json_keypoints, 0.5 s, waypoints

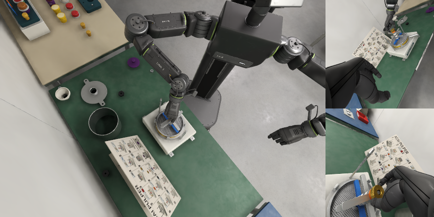R 479 -200 979, 1 0 -100, 100 6 1, 16, tips 11 19 104, 13 58 105, 5 38 53, -8 36 47, -18 35 43. L 463 239 1102, 0 0 -100, -50 87 0, 22, tips 12 -15 104, 12 -63 105, 5 -36 62, -8 -34 55, -18 -33 50. Base. Camera 789 -224 1844, -36 -4 -93, -29 95 7
{"right": {"points": [477.9, -199.8, 1098.7, 460.5, -201.4, 978.6, 496.8, -199.4, 978.9], "thumb": [11.1, 18.7, 104.1], "index": [13.2, 57.5, 105.2], "middle": [5.4, 37.6, 52.6], "ring": [-8.5, 36.1, 47.1], "little": [-18.3, 34.9, 42.8]}, "left": {"points": [463.0, 238.8, 1221.8, 452.9, 256.8, 1101.8, 473.8, 220.6, 1101.9], "thumb": [12.4, -15.5, 104.5], "index": [12.2, -63.5, 105.4], "middle": [5.5, -36.3, 62.2], "ring": [-8.3, -34.0, 55.4], "little": [-18.2, -33.2, 49.7]}, "base": [0.0, 0.0, 0.000]}

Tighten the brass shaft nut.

{"right": {"points": [477.3, -200.2, 1099.2, 467.1, -199.8, 979.1, 488.6, -202.0, 979.2], "thumb": [18.4, 54.3, 88.9], "index": [19.1, 22.6, 87.2], "middle": [5.5, 37.6, 52.5], "ring": [-8.6, 36.3, 47.0], "little": [-17.8, 34.2, 43.5]}, "left": {"points": [462.3, 238.8, 1222.0, 452.2, 257.2, 1102.0, 473.4, 220.4, 1102.1], "thumb": [12.5, -15.4, 104.5], "index": [12.1, -63.0, 105.4], "middle": [5.5, -36.3, 62.3], "little": [-18.0, -33.2, 49.8]}, "base": [0.0, 0.1, 0.000]}
